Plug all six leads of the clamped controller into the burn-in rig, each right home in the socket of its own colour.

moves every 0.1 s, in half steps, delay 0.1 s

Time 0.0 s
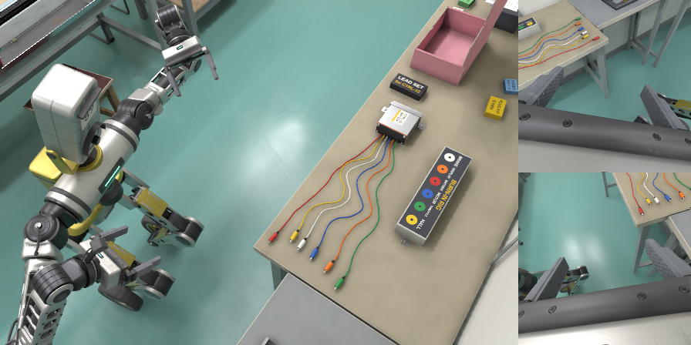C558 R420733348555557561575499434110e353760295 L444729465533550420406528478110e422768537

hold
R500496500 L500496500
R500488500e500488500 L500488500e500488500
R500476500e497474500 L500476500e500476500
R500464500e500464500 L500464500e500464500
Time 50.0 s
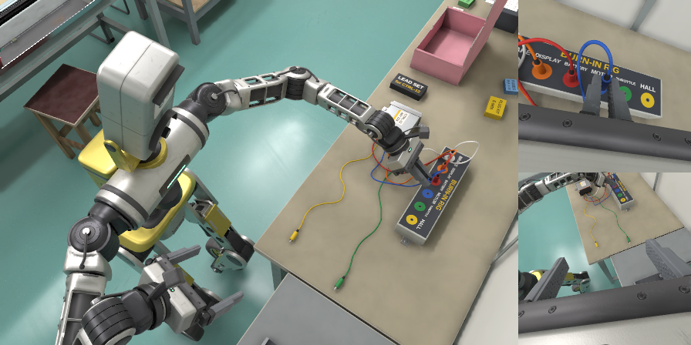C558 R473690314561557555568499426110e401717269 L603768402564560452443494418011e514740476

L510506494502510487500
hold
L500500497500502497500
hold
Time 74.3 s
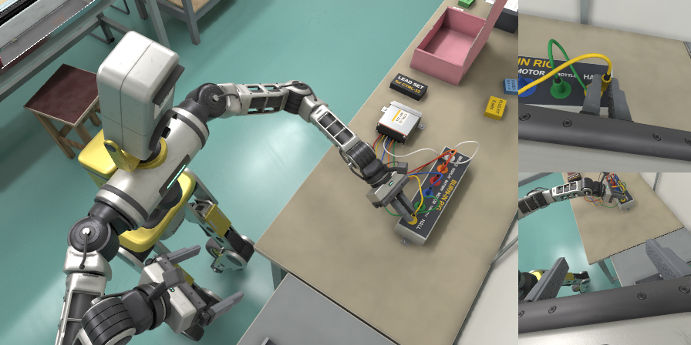C558 R473690314561557555568499426110e401717269 L589772378561553441430500428011e514749470

L508506512
L514502520
L517500523
hold
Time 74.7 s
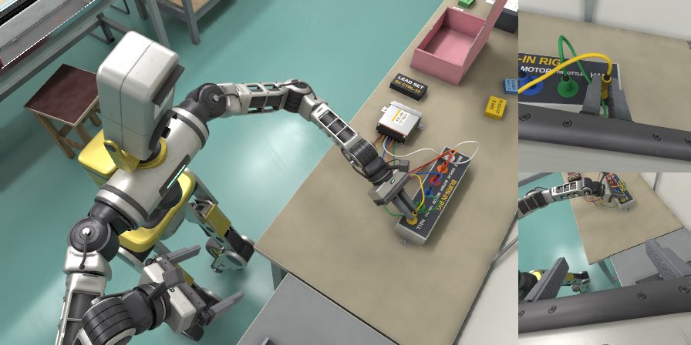C558 R473690314561557555568499426110e401717269 L591773382561553441430499428011e514748472

L500500500
L493498492
L491500489
L493506492
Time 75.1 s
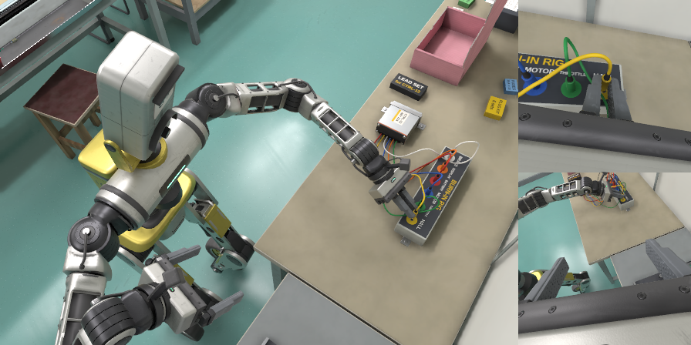C558 R473690314561557555568499426110e401717269 L590773381561553441430499428011e514748471

L497514497
L500522500
L497530500
L497538500
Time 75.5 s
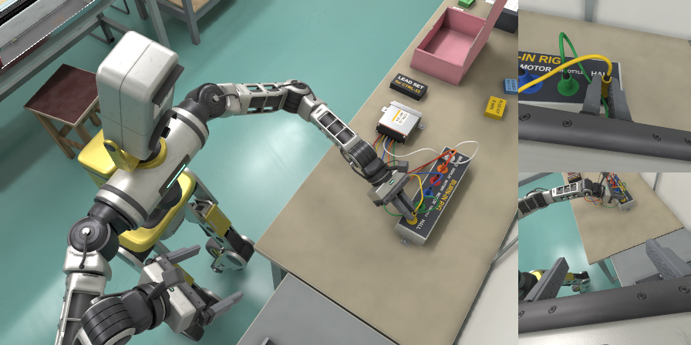C558 R473690315561557555568499426110e401717269 L590775381562551440430500428011e513749471

L497546500
L497548500
L497542500
L496526501
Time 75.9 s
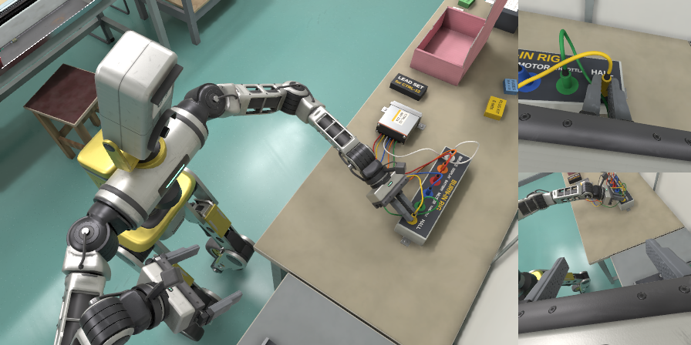C558 R472690315561557555568499426110e401717269 L590776381563549439430500428011e512751471

L497512500
L497502500
L497494500504502505500
L497490500
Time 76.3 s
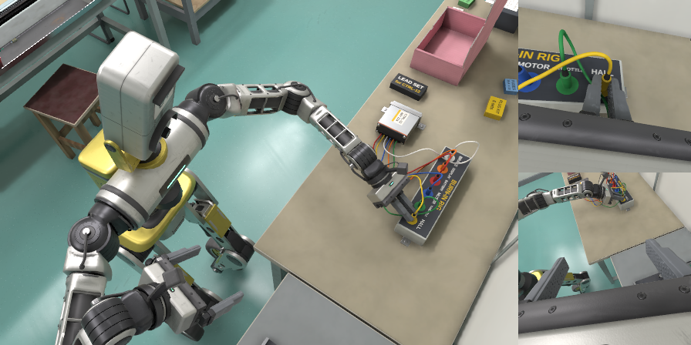C558 R473690314561557555568499426110e401717269 L590776381561552441430500428011e513750471

hold
hold
L497490500499500498516
hold
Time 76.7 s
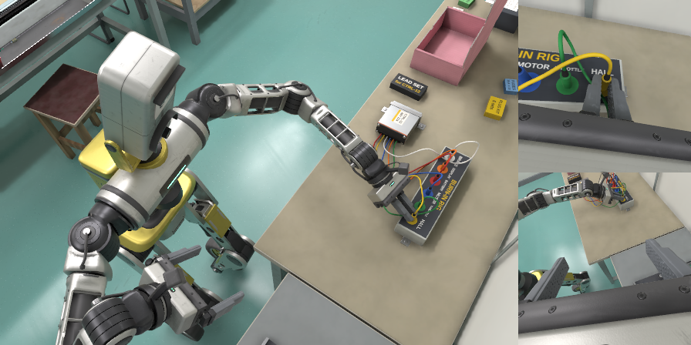C558 R473690314561557555568499426110e401717269 L590776381561553441430500428014e513749471

hold
hold
L495496504
L488486513
